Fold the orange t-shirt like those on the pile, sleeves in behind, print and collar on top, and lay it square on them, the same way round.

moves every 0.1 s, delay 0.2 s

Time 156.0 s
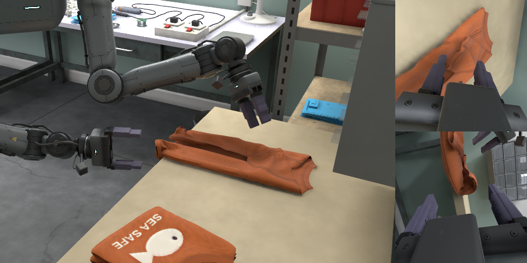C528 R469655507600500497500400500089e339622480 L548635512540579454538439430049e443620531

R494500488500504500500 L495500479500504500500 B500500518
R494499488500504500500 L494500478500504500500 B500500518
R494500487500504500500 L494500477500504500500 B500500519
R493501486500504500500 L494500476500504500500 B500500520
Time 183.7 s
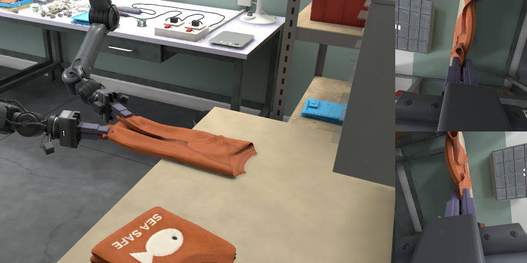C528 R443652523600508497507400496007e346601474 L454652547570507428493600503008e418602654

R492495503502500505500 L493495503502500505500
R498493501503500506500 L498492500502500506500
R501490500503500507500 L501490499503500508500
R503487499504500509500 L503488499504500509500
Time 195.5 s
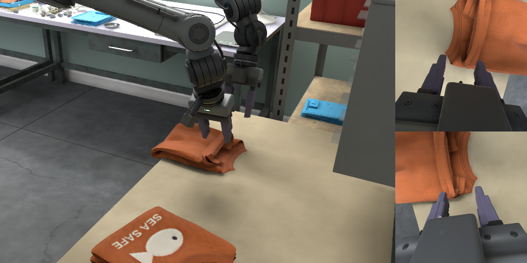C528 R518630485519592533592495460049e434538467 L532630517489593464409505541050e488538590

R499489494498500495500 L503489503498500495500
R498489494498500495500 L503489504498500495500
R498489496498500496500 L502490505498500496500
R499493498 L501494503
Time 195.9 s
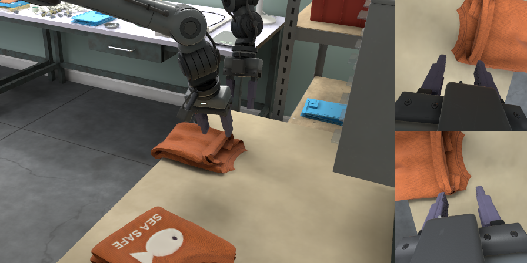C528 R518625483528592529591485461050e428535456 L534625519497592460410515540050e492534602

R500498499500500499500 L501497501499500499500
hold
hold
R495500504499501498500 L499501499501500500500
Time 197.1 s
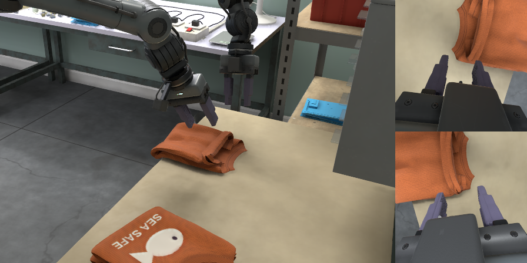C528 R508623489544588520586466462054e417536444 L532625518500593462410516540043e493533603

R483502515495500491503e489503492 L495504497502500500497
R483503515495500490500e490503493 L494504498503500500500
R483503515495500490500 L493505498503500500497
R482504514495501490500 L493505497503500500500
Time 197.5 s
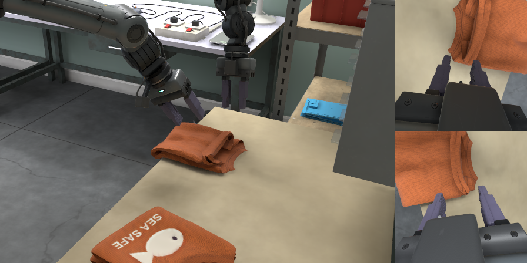C528 R501624496555582514580452465057e411538440 L530626517500594466410515540036e492533600

R483504515495501489500 L493505497503499500496
R482505516494500489500 L492505496503499500500
R482506516494500489500 L492505497504500500496
R482507517495501488500e501512504 L493505497504500500500
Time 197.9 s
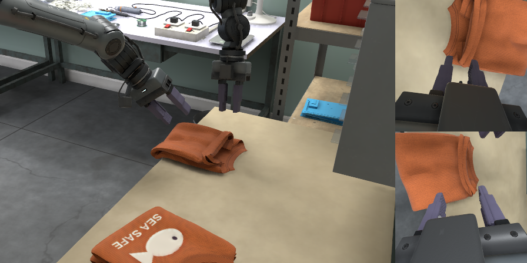C528 R493626502568573507571437468057e407542438 L526628516500595470409513540029e491534597

R482508517495501488500e510509510 L493505496503500500496
R484508516495500489500 L492505497503499500500
R486508514495500489503 L493504498503499500496
R488509512495501489500 L494504498503500500500
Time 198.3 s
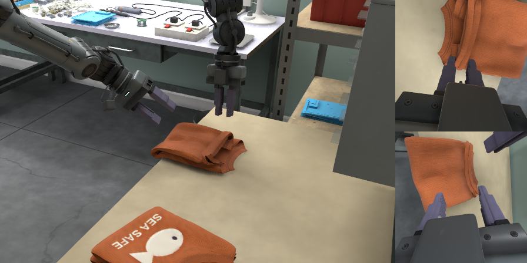C528 R484629510579561500559423474057e408547440 L523631514500597475409510541021e489534592

R490509511495501489500e528523538 L494504497503500500500
R492509510495501489500e512540535 L493505497503500500497
R492510509495501488500e499549532 L492505497503500500500
R494510510496501488500e477557521 L492505497503500500496
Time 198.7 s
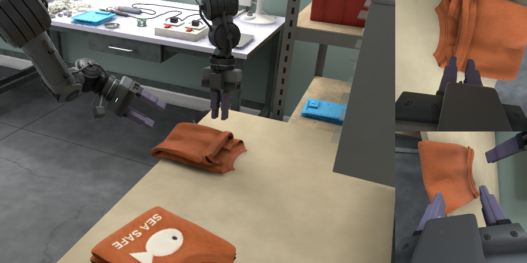C528 R479634516589546495544412481060e420558456 L520633513500598481409508541014e487535587

R497510507496502489500e455561509 L494504497503499500500
R498511502495502489500e452553508 L493504497503499500500
R498512501495502489500e460542514 L493504496503500500500
R500513502495502489500e467534518 L495503497503500500497
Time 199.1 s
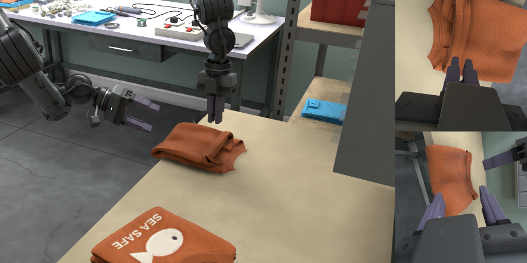C528 R477639519594533491531406486060e411576462 L517635512500599485409507540010e486536584

R500513503495501490500e473528520 L495503498503500500500
R499513503496501491500e478523520 L495503499502500500500
R499513502497501492500e481519521 L495503498502500500500
R499513502497501493500e484517521 L496503498502500500495
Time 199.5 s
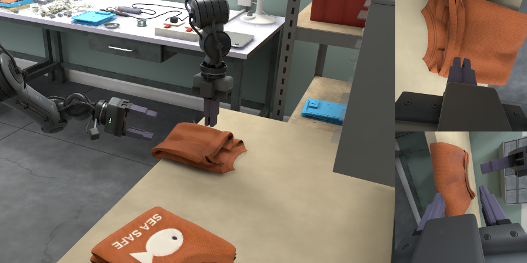C528 R476644520598517487516402493060e396592469 L514636511500599489409505541004e483537579

R500512502497501493500e487515522 L497502498
R500512501497501494500e489512522 L497502499501499500500
R500511502497501495500e490510521 L497502499502499500500
R500508501498501496500e493507516
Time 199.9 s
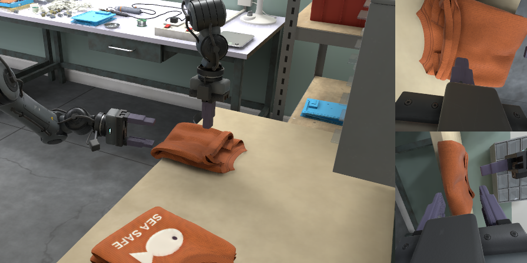C528 R476650521599505485505400498060e389600479 L512637510500600491409504541000e482538577

R499504500
hold
hold
hold
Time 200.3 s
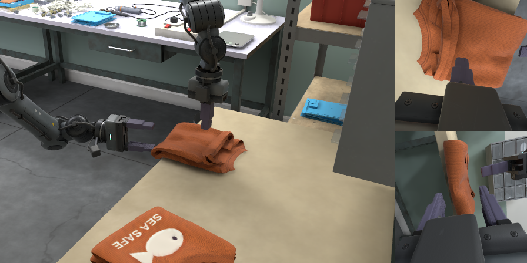C528 R476653521599500484500400500060e386603486 L512638510500600493408503540000e481538575

R502500499
R505500499500499500500e498500499
R508500499e497500499
R508501498500499500500e498500499
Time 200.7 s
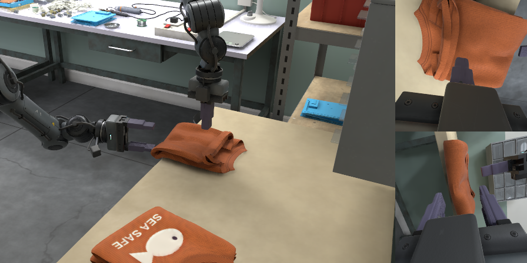C528 R477653521599500484500400500060e385603485 L512638510500600493408503540000e481538575

R510501498500499500500e500500499
R511500498500498500497e501499499
R513500498e502499499
R513500498500499500500e502499500
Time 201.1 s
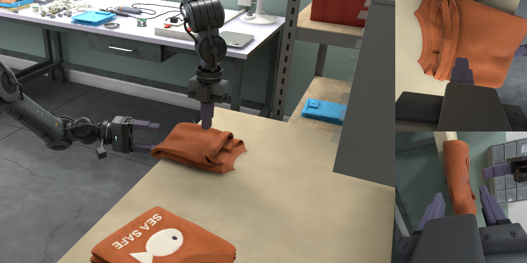C528 R481653520599500486500400500060e385603485 L512638510500600493408503540000e481538575

R512500499500498500500
R512500498
R511501498
R509500499500499500500
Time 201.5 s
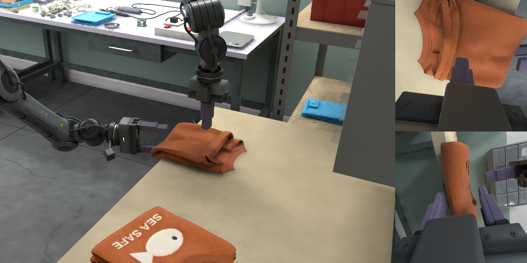C528 R486653520599500488500400500057e386603485 L512638510500600493408503540000e481538575

R507500499
R505500498
R503500499
hold
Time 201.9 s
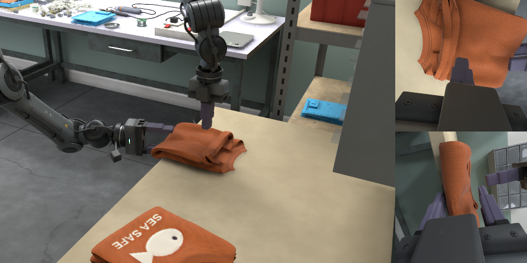C528 R490653519599500489500400500057e388602486 L512638510500600493408503540000e481538575

R500500501
R500500501500499500486
hold
hold
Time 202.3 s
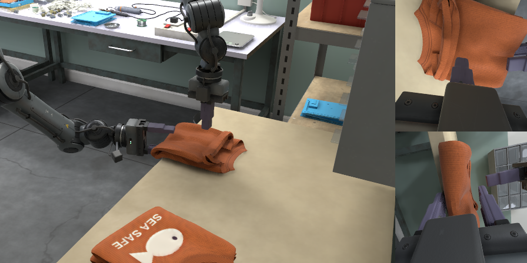C528 R490653519599500490500400500057e388602486 L512638510500600493408503540000e481538575

hold
hold
hold
R500500500500500500488
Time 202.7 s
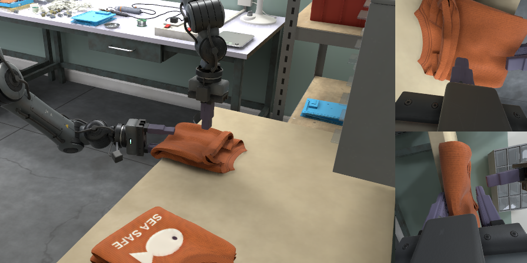C528 R490653519600500490500400500043e388602486 L512638510500600493408503540000e481538575

hold
R500500500500500500488
hold
hold
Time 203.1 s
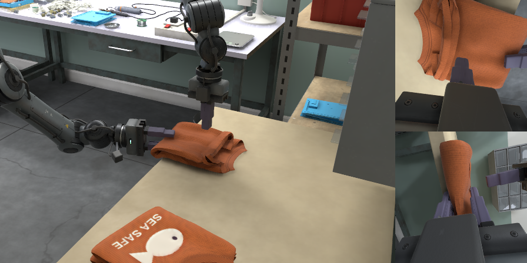C528 R490653519600500490500400500020e388602486 L512638510500600493408503540000e481538575

hold
R500500500500500500490
R500500500500500500490
R500500500500500500494
R500500500500500500494
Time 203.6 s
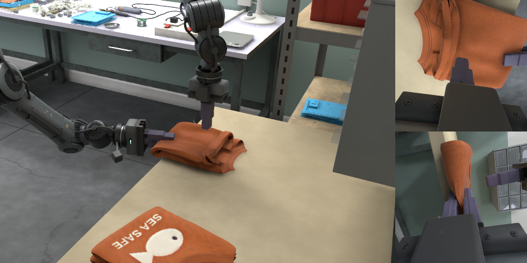C528 R490653519600500490500400500011e388602486 L512638510500600493408503540000e481538575

R500500500500500500495
R500500500500500500495
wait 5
L500501500
L499504500498501501500
L498505499
R500500500 L499505500498500500500
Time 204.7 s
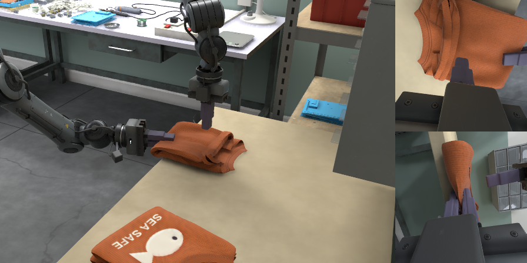C528 R490653519600500490500400500009e388602486 L512638510500600493408503540000e481538575

L499505499498500500500
L499505500
L499506500499500500500
L499506500
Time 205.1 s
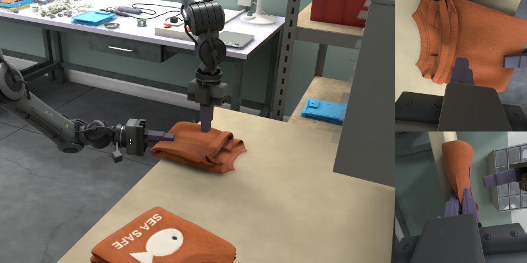C528 R490653519600500490500400500009e388602486 L511640510499599489409504541000e482540577

L499506500
L499505500
L499505500
L500506500
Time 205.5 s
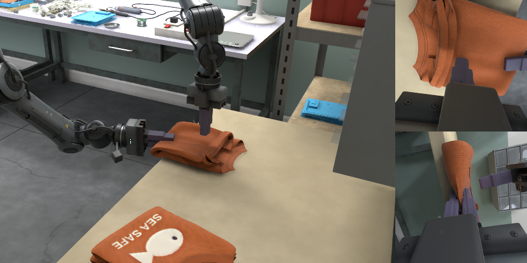C528 R490653519600500490500400500009e388602486 L511643510499599489409504541000e481542577

L500506500
L499506501500500499500
L499506500
L500505500
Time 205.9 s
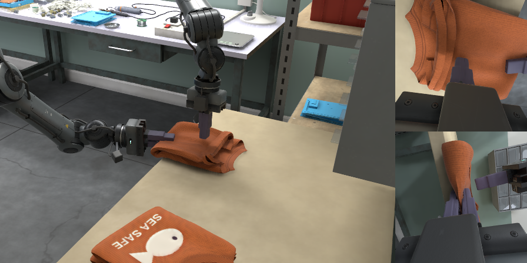C528 R490653519600500490500400500009e388602486 L511645510499599488409504541000e481543577

L500505500
L501505500
L501506500499500499500
L501506499
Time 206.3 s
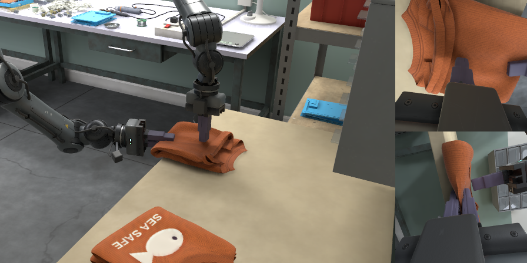C528 R490653519600500490500400500009e388602486 L510648510500599488409505541000e480545577

L501505500
L501504499500500499500
L503503498500500498500
L505501498499500498500
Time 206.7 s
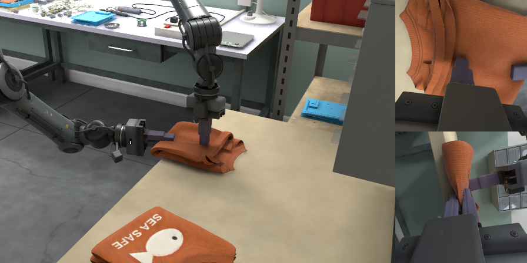C528 R490653519600500490500400500009e388602486 L511650510501599488409506541000e479546576

L506500498499500498500
L506500498499500498500
L506500497499500498500
L506500497499500498500
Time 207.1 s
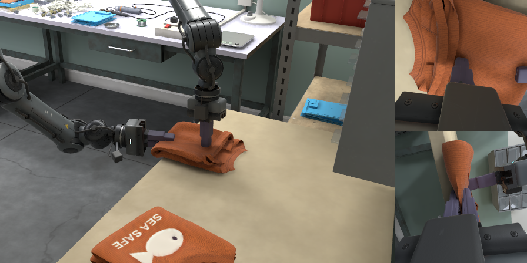C528 R490653519600500490500400500009e388602486 L513651509504599487409509541000e479547576

L505500497499500498500
L506500498499500497500
L506500498499500497500
L506499498499500498500
